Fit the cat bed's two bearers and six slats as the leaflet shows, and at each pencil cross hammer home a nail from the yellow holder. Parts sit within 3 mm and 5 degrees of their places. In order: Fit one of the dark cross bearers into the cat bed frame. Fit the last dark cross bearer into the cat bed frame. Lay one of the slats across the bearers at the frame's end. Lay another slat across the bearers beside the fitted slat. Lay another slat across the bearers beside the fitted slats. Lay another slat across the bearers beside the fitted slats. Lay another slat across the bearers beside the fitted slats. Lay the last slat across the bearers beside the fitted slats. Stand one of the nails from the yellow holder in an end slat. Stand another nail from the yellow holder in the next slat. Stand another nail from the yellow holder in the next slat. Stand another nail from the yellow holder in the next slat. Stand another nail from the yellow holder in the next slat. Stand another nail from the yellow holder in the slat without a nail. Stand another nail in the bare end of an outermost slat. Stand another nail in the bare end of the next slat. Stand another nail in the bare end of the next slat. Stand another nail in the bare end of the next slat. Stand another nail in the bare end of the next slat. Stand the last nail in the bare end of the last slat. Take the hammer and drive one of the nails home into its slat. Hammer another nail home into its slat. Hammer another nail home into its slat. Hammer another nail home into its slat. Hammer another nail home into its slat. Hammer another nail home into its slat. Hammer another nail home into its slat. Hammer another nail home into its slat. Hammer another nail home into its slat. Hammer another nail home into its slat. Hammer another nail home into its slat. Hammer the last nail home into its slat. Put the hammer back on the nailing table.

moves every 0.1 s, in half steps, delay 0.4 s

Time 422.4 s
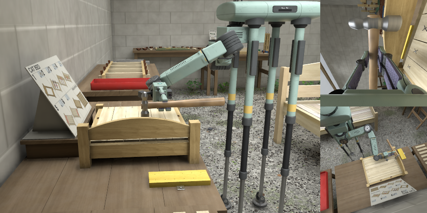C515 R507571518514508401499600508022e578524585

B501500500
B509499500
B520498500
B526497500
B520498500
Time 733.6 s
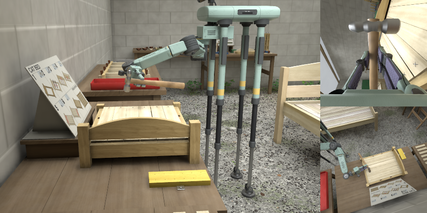C515 R480568615531512406481598506023e544533688

hold
hold
hold
hold
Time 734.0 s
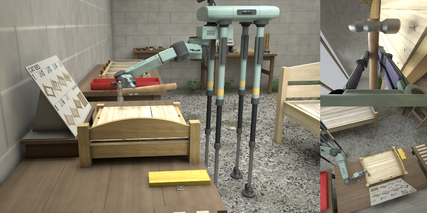C515 R470581620533507406499600507022e531541691

hold
R527442482492522525500
R554386464486544548500
R547432469491544533500
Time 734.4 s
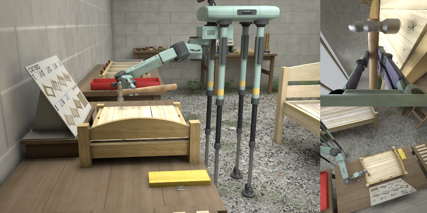C515 R470582620533507406499600508022e531541691

R477616502502522472500
R449660516503506456500
R504470501496502514500
R542376489500502536500
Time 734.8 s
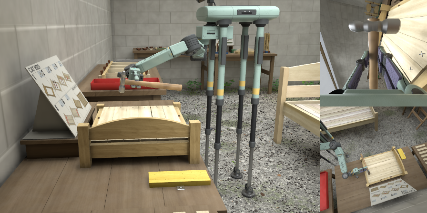C515 R477568615513506401480598504022e547532687

R498522502502500486500
R457630515504500462500
R500476498496500512500
R538376488500502536500e569426497
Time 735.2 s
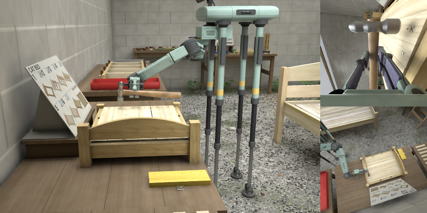C515 R474576615507505400485599504023e547536686

R500520502502500488500e477508504
R459632518504500462500
R500480500496502512500
R540374490498502536500
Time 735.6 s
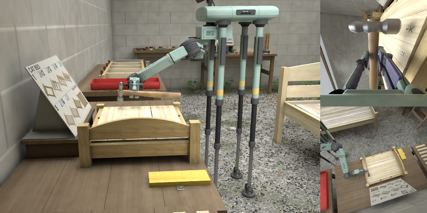C515 R474576615508505400485599504023e547536686

R502516500502500488500
R457630515504500462500
R498482500496500512500
R538376490500502536500
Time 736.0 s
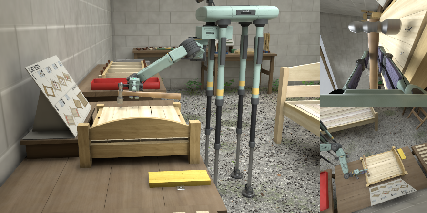C515 R474576615507505400485599504023e546536687

R502518502504500488500
R459630516506502462500
R498484498496502510500
R540374488496502536500
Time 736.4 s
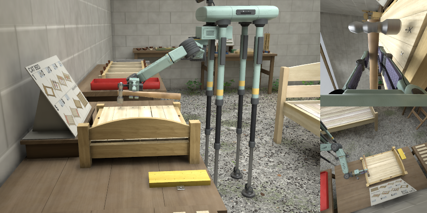C515 R474576615508505400485599503023e546536687

R500522502502500486500
R459630516506500462500
R500478498496500512500
R540378490500502536500
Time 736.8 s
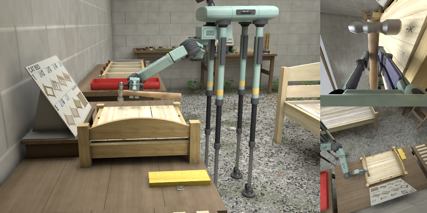C515 R474576615507505400485599504023e547535687

R500522502504500488500
R457630515504500462500
R500478498496500512500
R540378490500504536500e571422497
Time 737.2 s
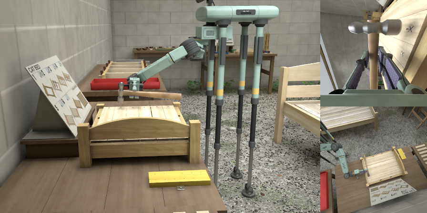C515 R474576615508505400485599503023e546536687

R500524502504500486500
R457630515504500462500
R500476498496500512500
R540378488500504536500
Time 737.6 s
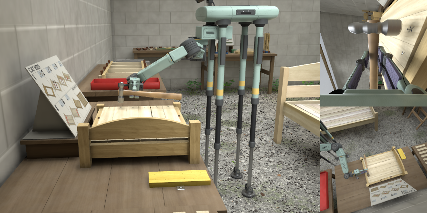C515 R474576615508505400485599504023e547536687

R500518500504500488500
R457632515506500462500
R498480500496500512500
R540378490500504536500
